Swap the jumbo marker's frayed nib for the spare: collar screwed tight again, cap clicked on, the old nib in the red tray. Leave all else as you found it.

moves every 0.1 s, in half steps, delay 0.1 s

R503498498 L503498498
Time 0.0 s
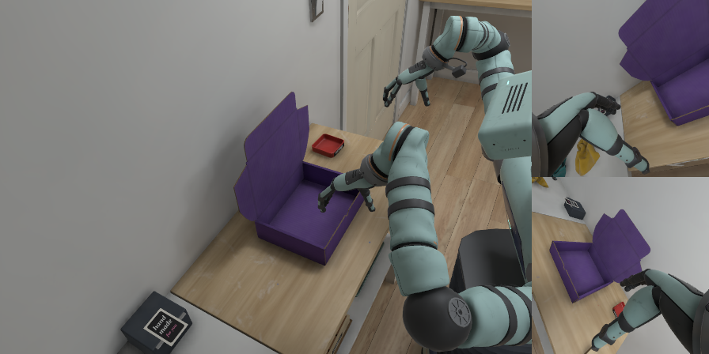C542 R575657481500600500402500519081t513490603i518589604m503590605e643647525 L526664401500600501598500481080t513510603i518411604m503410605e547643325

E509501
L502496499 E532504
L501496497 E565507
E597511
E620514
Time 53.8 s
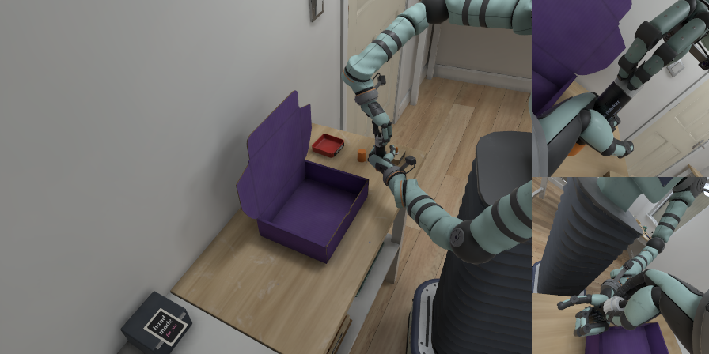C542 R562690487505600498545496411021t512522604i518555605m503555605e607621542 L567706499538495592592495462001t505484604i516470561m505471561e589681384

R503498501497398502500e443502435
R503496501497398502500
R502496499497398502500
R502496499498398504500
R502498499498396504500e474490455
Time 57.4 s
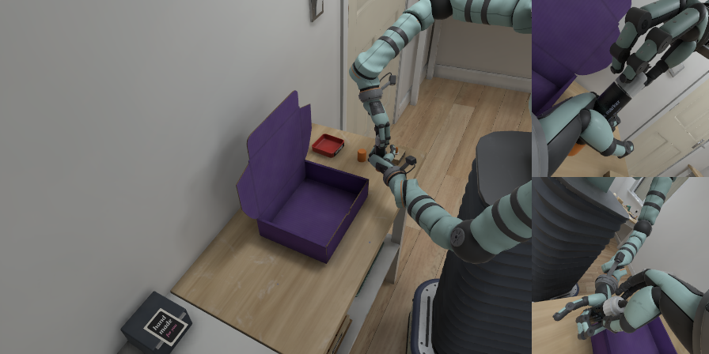C542 R562690487506600499501499400039t513514605i518565606m503565605e611620545 L567706499538495592592495462001t505484604i516470561m505471560e589681384

R502498496507600500500
R504496495504582502500
R504494492501564502500e497456495
R504494492499556498500e513514508
R503496493502560499500e532568522
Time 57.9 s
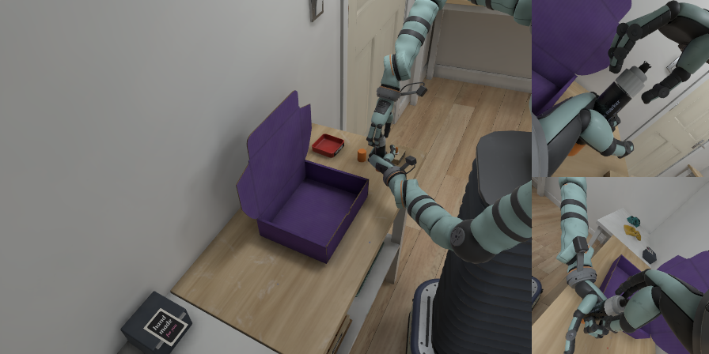C542 R562690486506600498425503434039t513514605i518565606m503565605e617607550 L567706499538495592592495462001t505484604i516470561m505471560e589681385

R502498499506580498500e529588517
R497496502507600500500
R496496498506608501500
R497496495506600501500
R498496497506576501500
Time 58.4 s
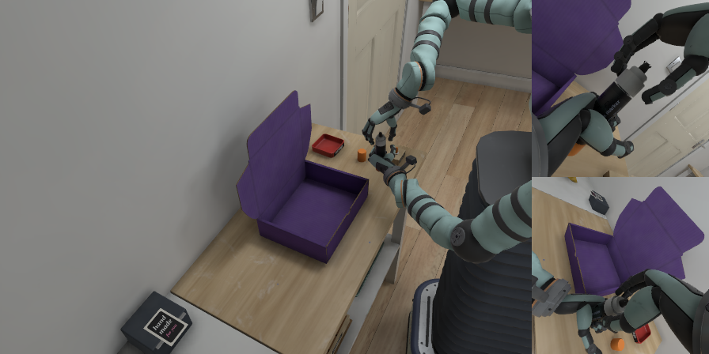C542 R562690487506600497400506508039t513514605i518565606m503565605e618622550 L568706499538496592592495462001t505484604i516470561m505471560e589681384

R501498497504548499500
R503498498503524501500
hold
R504498499502500499500
hold
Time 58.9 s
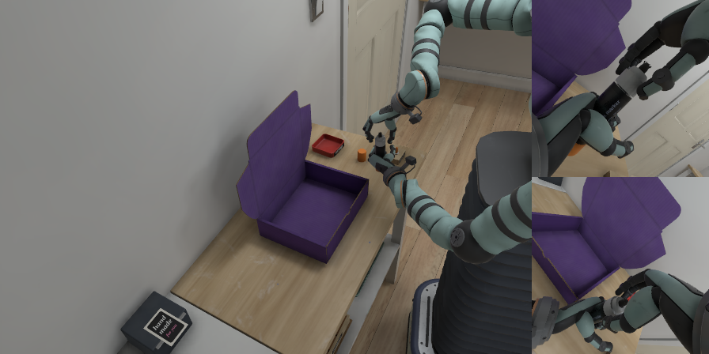C542 R562690487505600498408505538039t513514605i518565606m503565605e611626544 L567706499538495592592495462001t505484604i516470561m505471560e589681384

R501498497
Rt500504500i500496500m500496500
Rt500505500i500494500m500495500
Rt500505500i500494500
Rt500505500i500494500m500495500
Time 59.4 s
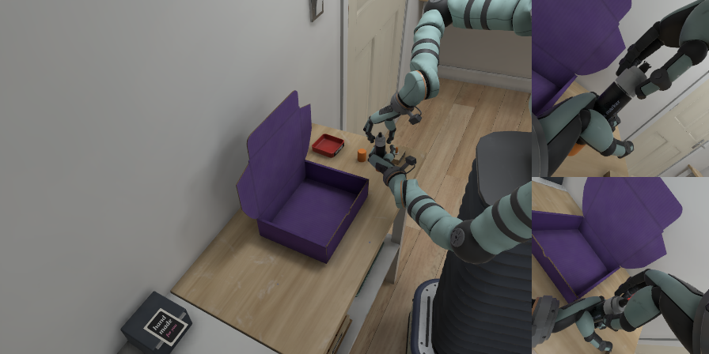C542 R561690487505600499408505538031t513517605i518561606m503561605e611626544 L567706499538495592592495462001t505484604i516470561m505471560e589681384

Rt500505500i500494500m500495500
Rt500505500i500496500m500495500
Rt500500499i500499499m500495500
Rt500503499i500496499m501500500
Rt501510498i500492498m501499499
Rt501515497i500490498m500498499
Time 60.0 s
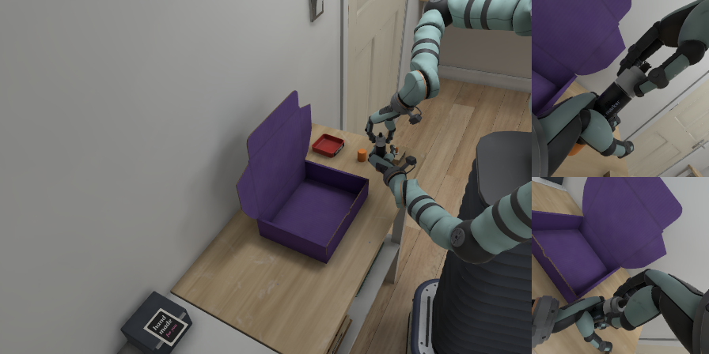C542 R561690487505600499408505538024t513520604i518557606m503556605e611626544 L567706499538495592592495462001t505484604i516470561m505471560e589681384

R501496497500492500500m500497499
R501496497497468499500t501513497i499490497m500496499e519488516
R503498498496442501500
R504498499496420501500t501514496i499489497
R504498499496406501500t501516496i499488497
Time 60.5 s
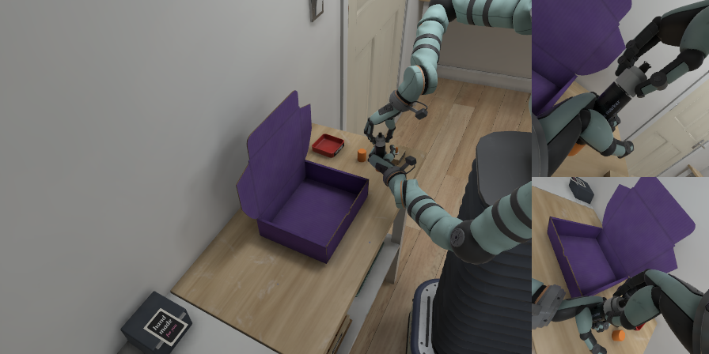C542 R562690486506600499400506498022t513521605i518556606m503556605e618623549 L567706499538495592592495462001t505484604i516470561m505471560e589681384

R504498499493402500500t501517495m500495498
R503498498493404500500i499487496e497438502
R501496497494416502500
R499496498494430502500
R499496498497432502500e496516498
